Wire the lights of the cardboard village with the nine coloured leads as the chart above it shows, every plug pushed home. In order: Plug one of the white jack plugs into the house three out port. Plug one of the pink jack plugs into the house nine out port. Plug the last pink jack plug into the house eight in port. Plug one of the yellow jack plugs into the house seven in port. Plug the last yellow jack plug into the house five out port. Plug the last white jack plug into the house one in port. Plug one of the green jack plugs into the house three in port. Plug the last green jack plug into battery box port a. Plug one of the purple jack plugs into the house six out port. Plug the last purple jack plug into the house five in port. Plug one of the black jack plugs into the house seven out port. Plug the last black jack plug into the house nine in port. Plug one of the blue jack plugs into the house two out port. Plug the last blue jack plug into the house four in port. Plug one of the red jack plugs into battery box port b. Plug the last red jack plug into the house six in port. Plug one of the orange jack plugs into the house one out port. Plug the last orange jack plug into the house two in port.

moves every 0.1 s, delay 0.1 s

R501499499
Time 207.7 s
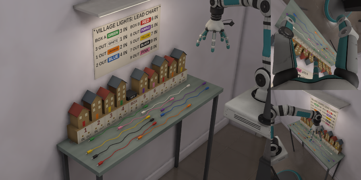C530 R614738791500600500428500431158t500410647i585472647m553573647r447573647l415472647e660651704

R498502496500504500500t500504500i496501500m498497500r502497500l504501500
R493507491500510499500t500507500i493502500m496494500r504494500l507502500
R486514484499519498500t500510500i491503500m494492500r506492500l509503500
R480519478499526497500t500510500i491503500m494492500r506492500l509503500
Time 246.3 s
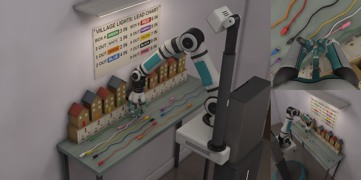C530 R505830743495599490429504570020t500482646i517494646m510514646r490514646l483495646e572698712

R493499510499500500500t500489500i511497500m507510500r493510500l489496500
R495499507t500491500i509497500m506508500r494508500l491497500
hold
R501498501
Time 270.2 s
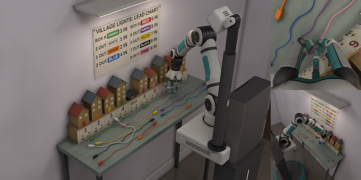C530 R563829813493599491442503581017t500484647i516495647m509513647r491515647l483493647e593705741

R532496537503473500500r499489496l505510496
R533498536503471500500
R532499535503470500500r499488496
R532499534503469500500
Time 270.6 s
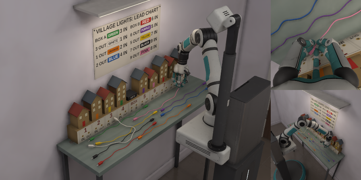C530 R577827830495600492415501553017t500484647i516495647m509513647r491515647l484493647e597712749

R530500532504469500500l505511496
R528501529504470500500r499487495
R525502525503470500500
R522504521503470500500l506512496
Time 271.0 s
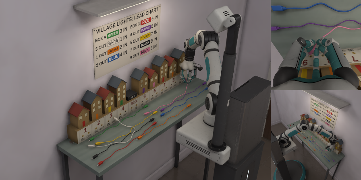C530 R590828844498600494401499510017t500484647i516495647m509513647r491515647l484493647e601719757

R518507518504470500500r499486495l506512495
R515508515504471500500
R510509512503476499500r499486494
R504509510502483499500r498485494l506513495
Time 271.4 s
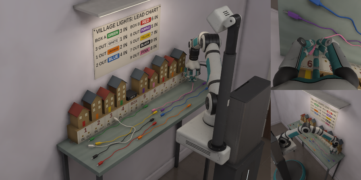C530 R598831853499600498406499466017t500484647i516495647m509513647r491515647l484493647e605725762

R498508508501492500500
R496506505r498485494
R497502502501500500500
R499499500r498484493l506514494
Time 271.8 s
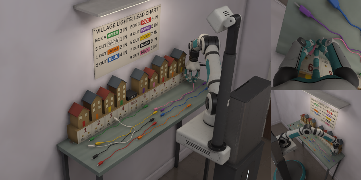C530 R598835857500600499413500452017t500484647i516495647m509513647r491515647l484493647e604729765

hold
Rl506515494
hold
Rr497483493
R500498498
Rl506516494
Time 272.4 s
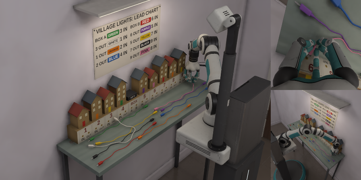C530 R598835857500600500412500452017t500484647i516495647m509513647r491515647l484493647e604729765

hold
Rr497482493
Rl507516493
Rl507517493
R499499499r497481492
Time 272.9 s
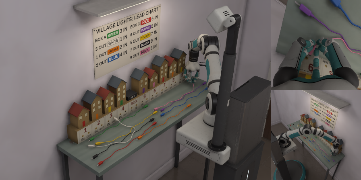C530 R598835857500600500412500452017t500484647i516495647m509513647r491515647l484494647e604729765

R497500501501499501500
R496500502501499502500
R497499501l507518493
R498499501r497480492
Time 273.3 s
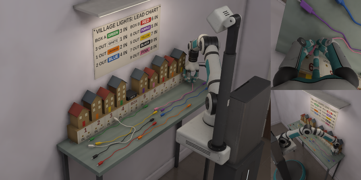C530 R597835858498600501413499451017t500484647i516495647m509513647r491515647l484494647e604730765

R498499501
R498499500r496480491l507518492
R498499500r497479491
R498498500l508519492
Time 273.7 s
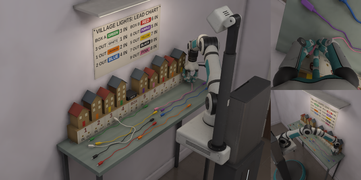C530 R596835859498600501413499451017t500484647i516495647m509513647r491515647l484494647e604731765

Rl508519492
hold
Rr496479491
Rr496478490
Rl508520491
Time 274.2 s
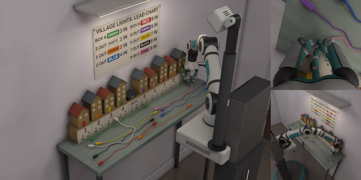C530 R596835859498600501413499451017t500484647i516495647m509513647r491514647l484494647e604731766

R499497499
R499495499501500500500
R499494499r496478490l508521491
R499495499
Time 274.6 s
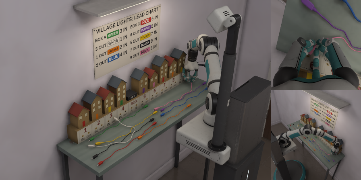C530 R595835859499600501413499451017t500484647i516495647m509513647r491514647l484494647e604730765

R499495499i499501500r496477490
R499495500501500501500
R499496500503500503500l508522491
R498498500504500505500
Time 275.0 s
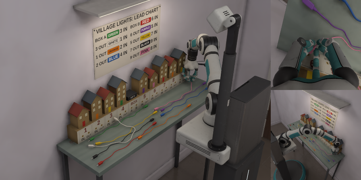C530 R595833859498600501413499451017t500484647i516495647m509513647r491514647l484494647e604730765

R497498501505500506500
R497499502506500507500r495476489l508523491
R497499503508500508500
R497499503508500508500i498500499
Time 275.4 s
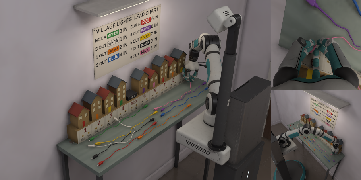C530 R594834860491599508413496451017t500484647i516495647m509513647r491514647l485494647e605727763

R495498503508500508500
R495498503507500508500l506524491
R495497504506500506500i497500498r492476490
R495497504505500504500r491476490l504525491
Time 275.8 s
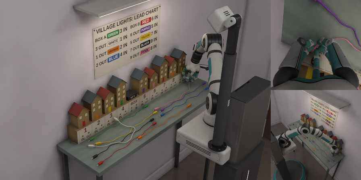C530 R593834861480596517414491450015t500484647i517495647m509513647r494513646l488493646e608724761

R494496504504500503500i496500498r489476491l503526492
R494496504503500503500l502526492
Rr488476491
Ri495500499r487477491l502527492
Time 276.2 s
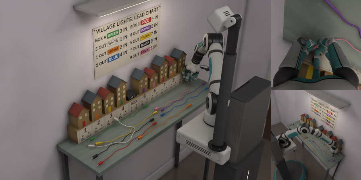C530 R593834862476595521414489450015t500484647i517495647m510513647r494513646l487493646e609723760

Rl501527492
Rr486476491l501528492
R498497500t500497500i499499499m502503500r483479492l497527492
R503498496t500493500i503498498m504506500r480483492l492526492
R506498494t500490500i509496498m506508500r477487492l488525492
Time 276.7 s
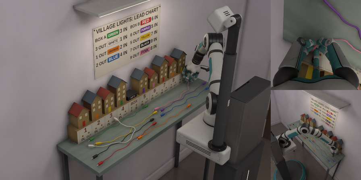C530 R593834861475594522414489450018t500482647i515494646m510514647r491514646l484493646e609723760

R506497494t500489500i515495500m507509500r477491492l486523492
R505496494t500489500i515496501m507509500r479494493l485520493
R505494495i510498502m505507500r481493493l488519493
R505489496r485492494l493515494
